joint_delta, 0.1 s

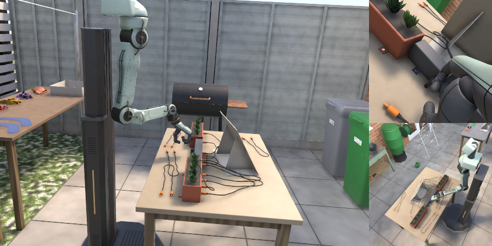R joints -48 -16 108 -18 -66 37, 346 243 77, -11 -1 -99, 96 25 -11, 11, tips 22 35 129, 23 78 130, 8 52 90, -13 49 79. Torso joints 832. Base. Camera 420 -1628 803, -3 95 -30, 100 5 5

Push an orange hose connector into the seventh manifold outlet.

R427483472442507642499t500500500i499500500m500501500r500500500 B500500500
